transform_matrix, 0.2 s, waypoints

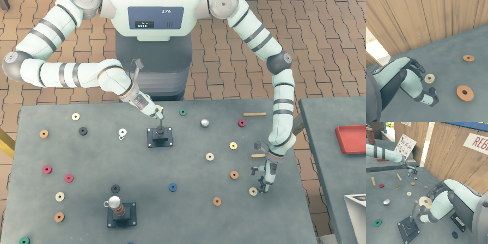R 444 -10 266, -24 41 -88, 86 51 0, 16, tips 14 19 91, 14 58 92, 5 37 56. L 644 346 38, 8 -46 -88, -99 -17 0, 29, tips 13 -11 91, 13 -68 91, 5 -36 62. Base. Camera 899 -55 1142, -42 13 -90, 9 99 10
right matrix: -0.448 0.862 -0.237 0.444 0.760 0.507 0.407 -0.010 0.471 0.002 -0.882 0.266; gripper: 0.016; thumb: 0.014 0.019 0.091; index: 0.014 0.058 0.092; middle: 0.005 0.037 0.056
left matrix: 0.152 -0.985 0.081 0.644 -0.869 -0.172 -0.463 0.346 0.470 0.000 -0.882 0.038; gripper: 0.029; thumb: 0.013 -0.011 0.091; index: 0.013 -0.068 0.091; middle: 0.005 -0.036 0.062
base: 0.000 0.000 0.000

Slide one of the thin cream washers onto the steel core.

right matrix: -0.448 0.862 -0.237 0.438 0.760 0.506 0.407 0.000 0.471 0.002 -0.882 0.266; gripper: 0.013; thumb: 0.014 0.020 0.090; index: 0.015 0.054 0.091
left matrix: 0.152 -0.985 0.081 0.644 -0.869 -0.172 -0.463 0.347 0.470 0.000 -0.882 0.038; thumb: 0.013 -0.011 0.090
